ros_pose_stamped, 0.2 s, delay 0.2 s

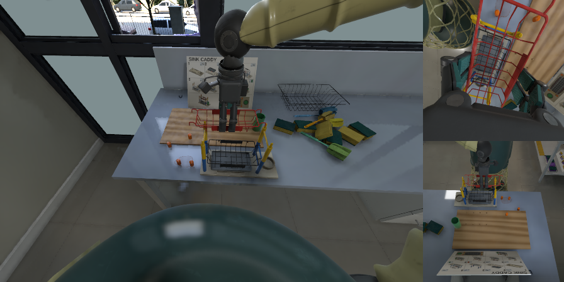R 499 24 259, 0 -1 -100, 99 14 0, 87. Camera 126 13 575, 64 11 -76, 16 -99 0
pose: {position: {x: 0.4988, y: 0.0239, z: 0.2591}, orientation: {x: 0.656, y: 0.755, z: -0.004, w: 0.001}}
gripper: {position: 0.0875}

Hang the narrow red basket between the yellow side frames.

pose: {position: {x: 0.4873, y: -0.0119, z: 0.2482}, orientation: {x: 0.665, y: 0.747, z: 0.000, w: -0.004}}
gripper: {position: 0.0756}
